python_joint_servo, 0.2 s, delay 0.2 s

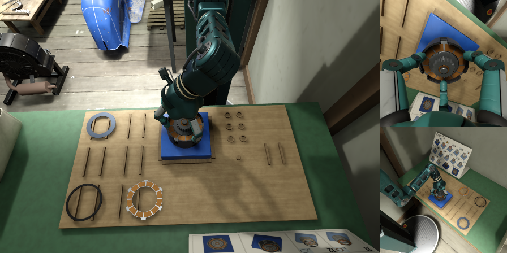R joints -14 -1 108 -41 -102 -103, 378 2 935, -1 1 -100, -27 96 1, 87, tips 0 -49 152, 46 27 153, -46 27 152. Torso joints 831. Base. Camera 645 93 1450, -45 -12 -89, -24 97 -1
arm.servo_j([-0.241, -0.019, 1.885, -0.708, -1.780, -1.794])
arm.gripper.move(0.087)
arm.move_thumb(0.000, -0.049, 0.152)
arm.move_index(0.046, 0.027, 0.153)
arm.move_middle(-0.046, 0.027, 0.152)
torso.move(0.831)
base.move(0.000, 0.000, 0.000)

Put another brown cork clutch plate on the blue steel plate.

arm.servo_j([-0.241, -0.019, 1.866, -0.706, -1.768, -1.780])
arm.gripper.move(0.072)
arm.move_thumb(0.000, -0.033, 0.149)
arm.move_index(0.024, 0.014, 0.148)
arm.move_middle(-0.023, 0.014, 0.148)
